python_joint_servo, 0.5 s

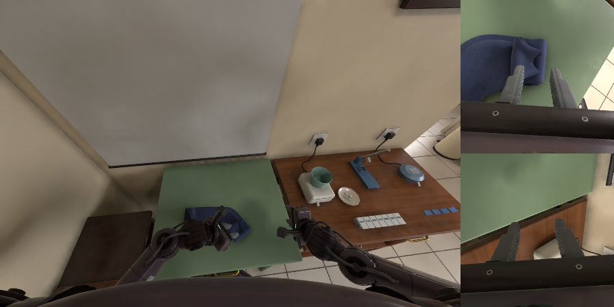R joints -15 71 -46 129 16 -45 -31, 366 -229 916, 64 7 -77, 76 9 64, 45. L joints -20 21 -27 115 -38 -46 23, 316 -7 874, 27 -54 -80, -78 -61 15, 33. Torso joints 855. Base. Head 0 50. Camera 129 -1 1562, 64 0 -76, 0 -100 0
right.servo_j([-0.270, 1.244, -0.802, 2.254, 0.284, -0.777, -0.537])
right.gripper.move(0.045)
left.servo_j([-0.341, 0.370, -0.468, 2.001, -0.663, -0.802, 0.405])
left.gripper.move(0.033)
torso.move(0.855)
base.move(0.000, 0.000, 0.000)
head.move(0.002, 0.869)

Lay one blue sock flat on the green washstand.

right.servo_j([-0.269, 1.244, -0.801, 2.253, 0.281, -0.778, -0.536])
left.servo_j([-0.350, 0.505, -0.971, 2.060, 0.410, -0.793, -0.322])
left.gripper.move(0.054)
